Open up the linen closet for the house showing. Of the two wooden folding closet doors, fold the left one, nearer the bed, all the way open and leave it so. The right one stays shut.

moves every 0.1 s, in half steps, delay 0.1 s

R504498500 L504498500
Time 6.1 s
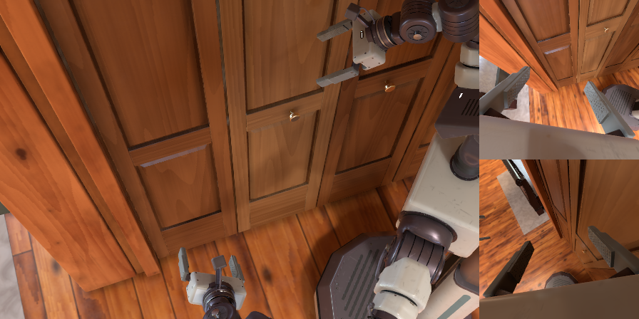C565 R533809454426566506506498600104e620773498 L471855359480560578592538495104e536836276

R505496494 L509506509502500500500
R503490484502498502500e512484479 L516520520506498499500
R505482468e515478469 L523536536510496495500
R508474455502496502500e507476462 L530548549515496493500
R509468449500492504500 L535558561517496491500
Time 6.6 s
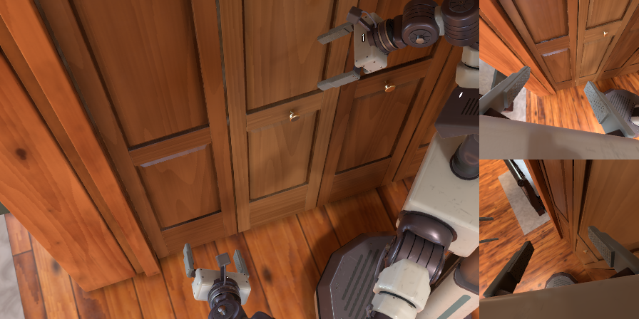C565 R533807449425566506505497600104e622770494 L474860364480556580593536499104e535844276

R508464451496488504500 L536564575517496489500
R509462461494490503500 L537564584515496485500
R511464471496494502500 L538560588513494485500
R510470477 L542558588511494485500
R508478481500498500500 L543558586510496483500
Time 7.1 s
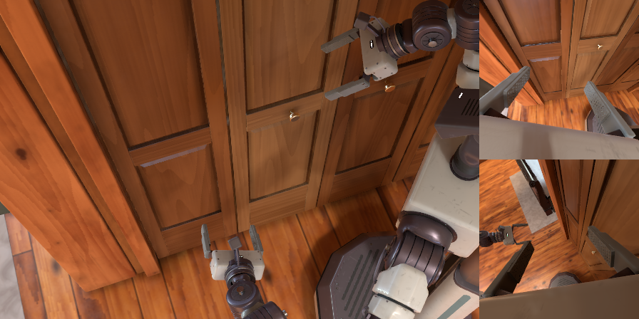C565 R535798439423564499498499600104e623767489 L482877384482547586597525507104e534862279

R505486488 L541556586508496483500e468558539
L540554590506496482500e461576557
L544552594504496482500e457582573
L542548594500496482491
R506500503 L544548594500496482500
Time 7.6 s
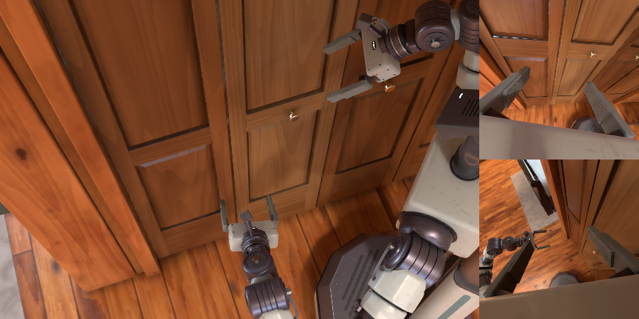C565 R535796436424564499497499600104e623766486 L492891407486545588599508512104e527878290

L544546594498498482484
L546544592496498482500
L548542593495496484490
L550542593493494483500
L552542593493494483487
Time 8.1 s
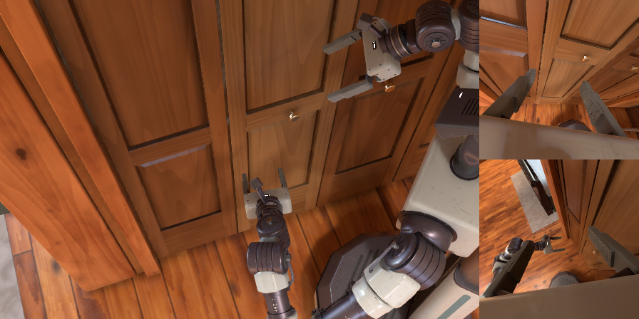C565 R535796436424564499497499600104e623766486 L503903431491549587599493515079e517893314

L552540593493494485500
L552540591491494485487
L554536589489492485500
L554536589489492485487
L553534585489492487500
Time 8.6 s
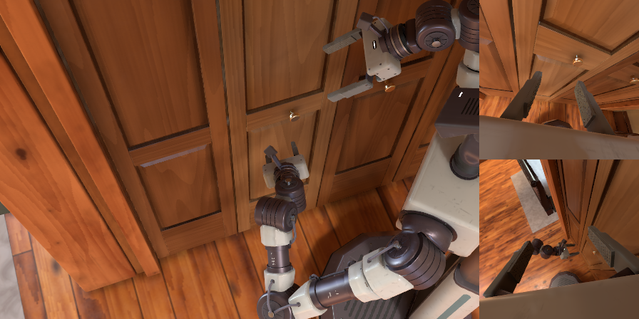C565 R535796437424564499497499600104e623766486 L516914455493557582596480521059e513902342

L550530575491492489500e502500593
L543524560491492491500e499492574
L532520547493492493500e503494560
L523512532
L516508520496498498500
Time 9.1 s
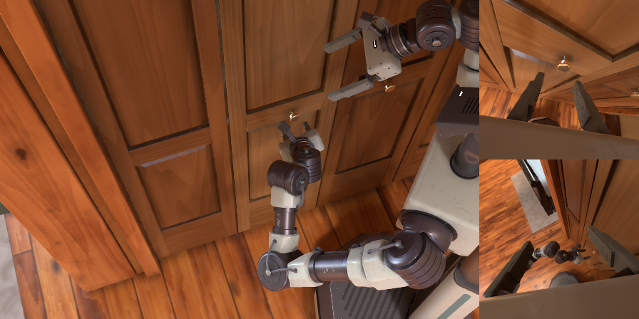C565 R536796437423564498497499600104e623765486 L526921472493563577592474529052e514903364

L509502509
hold
L502500498
hold
hold
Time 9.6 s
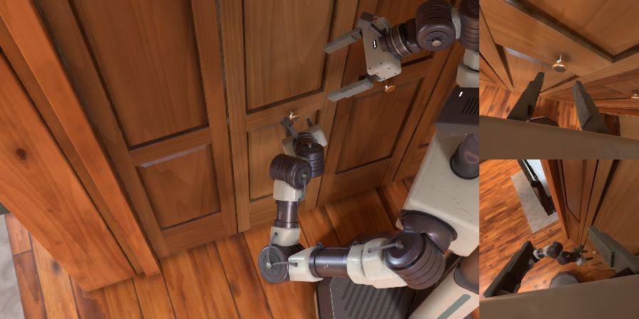C565 R535796437423564498497499600104e623766486 L528922474493564576592474530052e515903369

hold
hold
hold
R504498496 L502496496
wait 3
L502500502500498500497
L499508516
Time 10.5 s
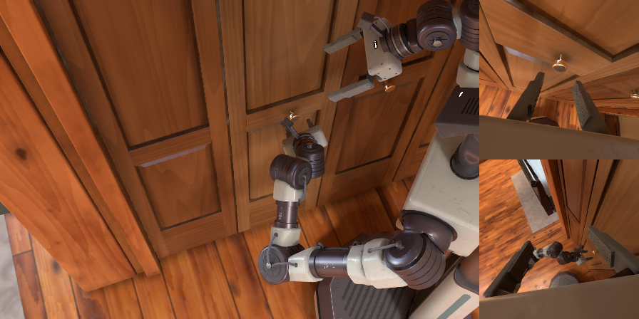C565 R536796437423564498497499600104e623765486 L528921474493564576592474530052e515903369

L495516532500498500497
R502498498 L492522541
L494522544
L495518538
L496512528
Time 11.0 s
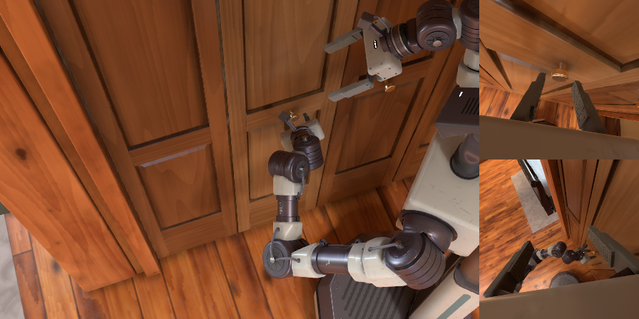C565 R536796437423564498497499600104e623765486 L527926482493565576591474531047e518905373

L498508518
L499504510
hold
hold
L502498498
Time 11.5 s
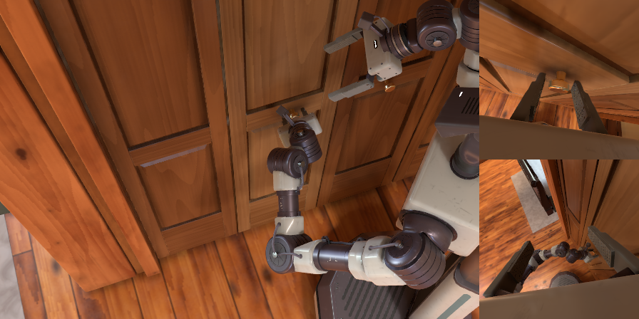C565 R536796437423564498497499600104e623765486 L526928487493564576591474531047e520906375

L502498498500500500460
L502498498500500500460
L500498498502500500460
L500498498502500500461
hold
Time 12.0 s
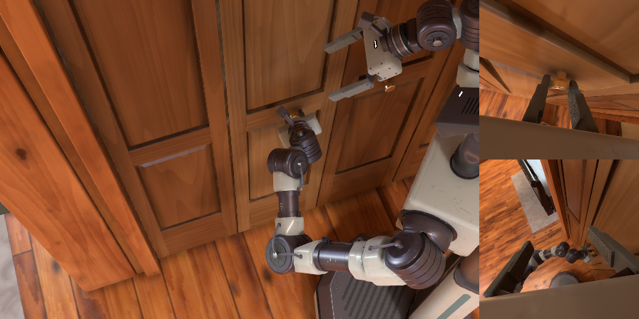C565 R536796437423564498497499600104e623765486 L525928487492564576591474531032e520906375

hold
hold
hold
hold
hold
L507498495500498500500
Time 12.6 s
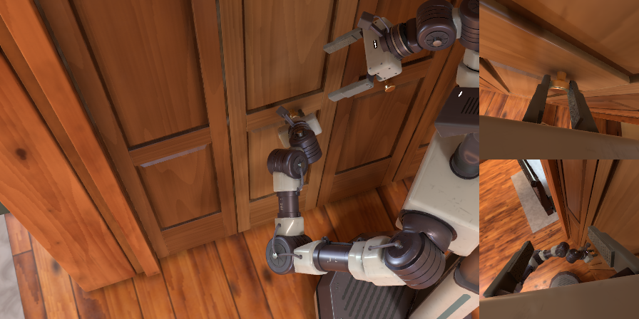C565 R536796437423564498497499600104e623765486 L525928487492564576591474531031e520906375

L509498493500494500500
L511498489500490500500
L511498485500486500500
L512498481500482500500
L510496477500480500500
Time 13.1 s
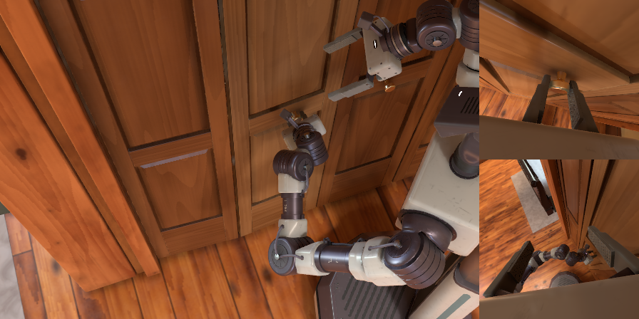C565 R536796437423564498497499600104e623765486 L527928485486564576588474539031e521908374

L506496472500476500500
L501496466500472500500
L493496461500470500500
L484496454500468500500
L474498452500466500500
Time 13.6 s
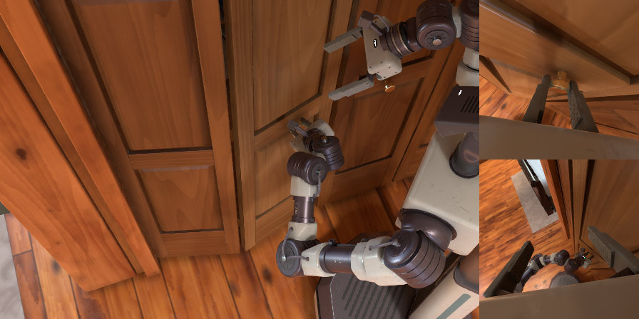C565 R536796437423564498497500600104e623765486 L526928478468564570576474559031e526912374

L464496451500468500500
L456498450500468500500
L446498449502468500500e510512477
L438496448502468500500e489500471
L432496448500470500500e482498472
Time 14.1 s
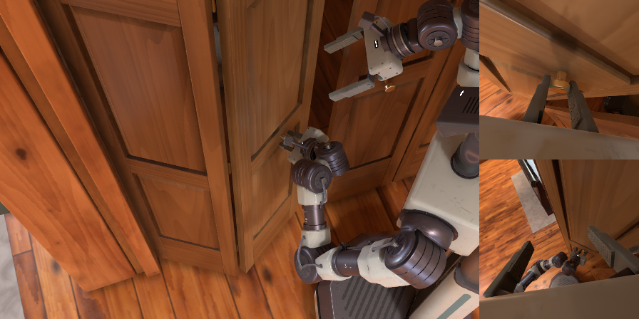C565 R536796437423564498497499600104e623765486 L516928466449564557555474579031e537920374

L428496450500472500500e478494474
L426496451502472502500e474490480
L422496453502474502500e468484481
L420496455500474502500e464480479
L416498454500474500500e460476478
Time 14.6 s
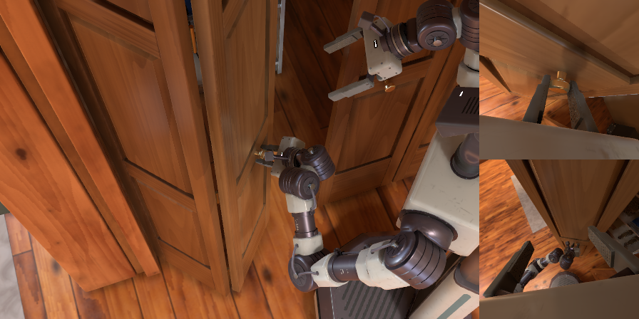C565 R536796437423564498497499600104e623765486 L497928454435564541531474591031e533919369

L414498456500474502500e458474480
L411498458500476502500e457470482
L413498460500476500500e455468484
L415498462500478500500e455462484
L419498465500480500500
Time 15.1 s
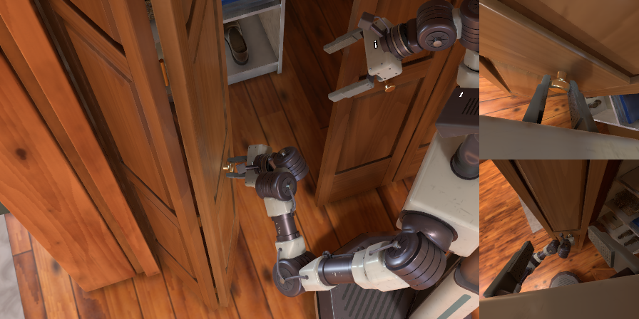C565 R536796437423564498497499600104e623766486 L475928444427564524509473596031e524912364

L426498469500482500500
L434498472500484500500
L446498477500488502500
L453498482500490502500
L463498485500492500500
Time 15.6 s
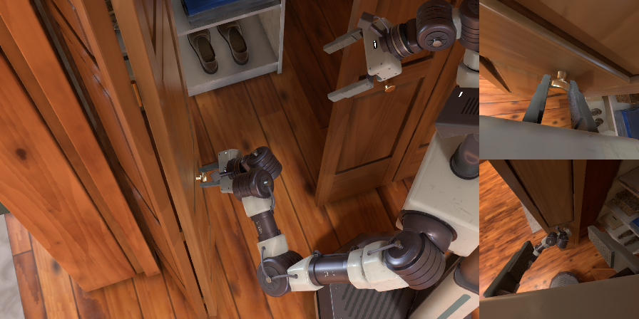C565 R536796437423564498497499600104e623765486 L457928437424564512493473596031e514903362

L471498487500494500500
L479498490500496500500
L485498493500498500500
hold
L498498498
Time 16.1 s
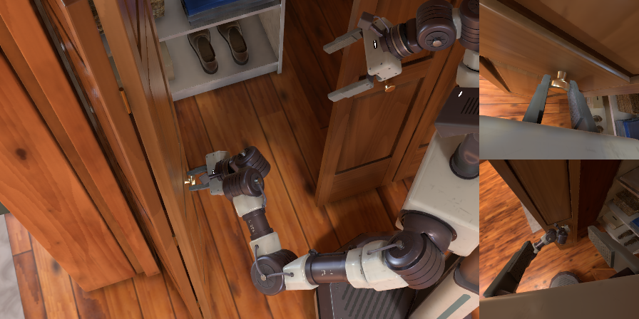C565 R536796437423564498497499600104e623765486 L450928434424564508487473596031e510899362

hold
hold
L498498498500500500519
hold
hold
L504496500500502502500
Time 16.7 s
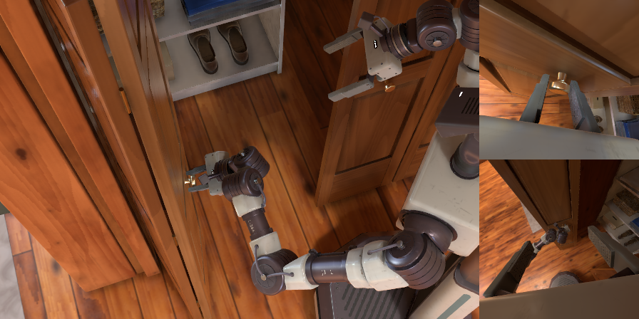C565 R536796437423564498497499600104e623765486 L450928434424565507487473595039e510899362

L504496500
R504498498
L504498500500500500514
L514494503
L528488504500500500526
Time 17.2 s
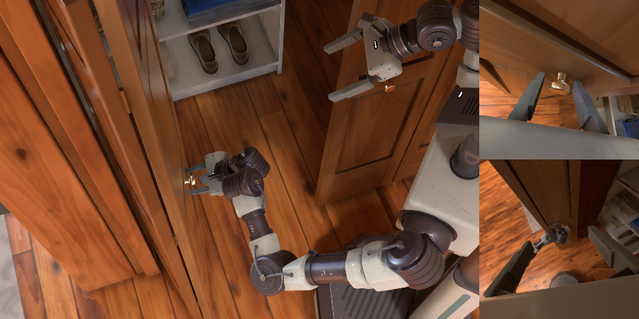C565 R536795437423564498497499600104e623765486 L450928434424564508488474596053e510898361

L548484504502500500500
L564484500504500500525
L577492489506502499500
L584502479508502497517
L580506477508502497500
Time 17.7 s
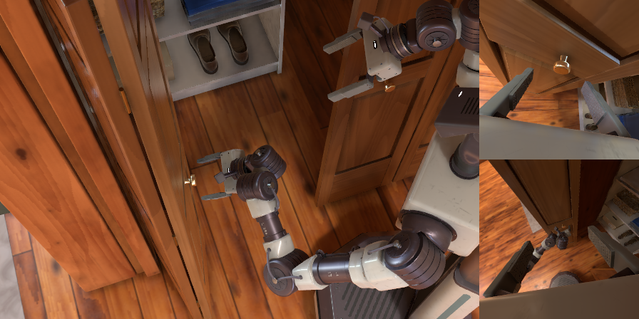C565 R536796437423564498497499600104e623765486 L462925434424564510488471595094e520909364

L570504480506500497500
L551502486504500496500
R502500500 L535502491502500496500
L521500494
L512500495
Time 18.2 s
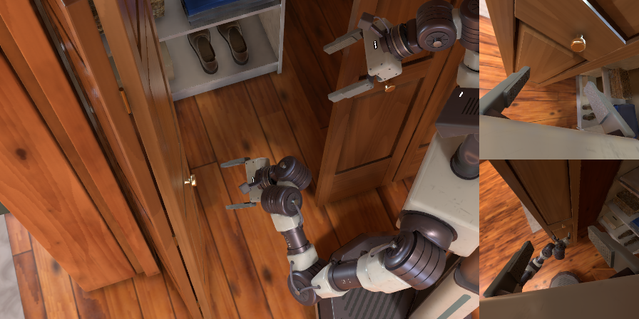C565 R536796437423564498497499600104e623765486 L478927430426566515488466593104e534920361

L506498497
L504498498
hold
hold
hold
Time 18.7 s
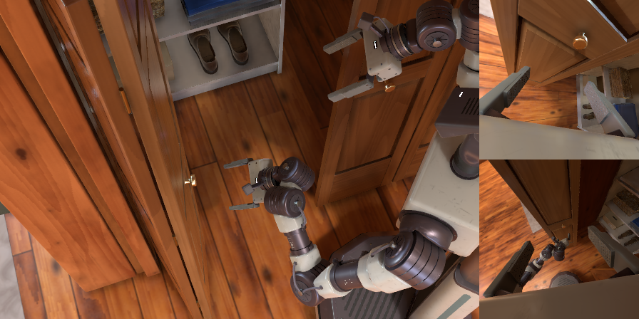C565 R536796437423564498497499600104e623765486 L479927430427566514488467593104e535921361

hold
hold
hold
hold
hold
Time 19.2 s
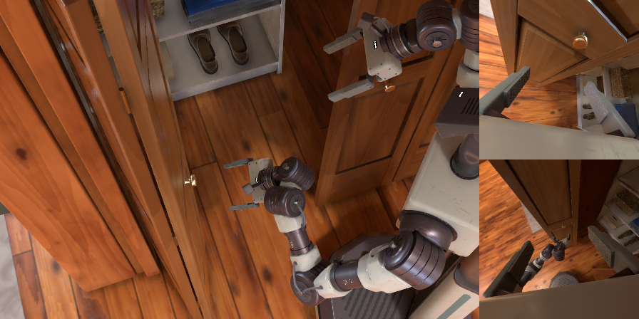C565 R536796437423564498497499600104e623765486 L480927430427566514488467593104e535921361

done
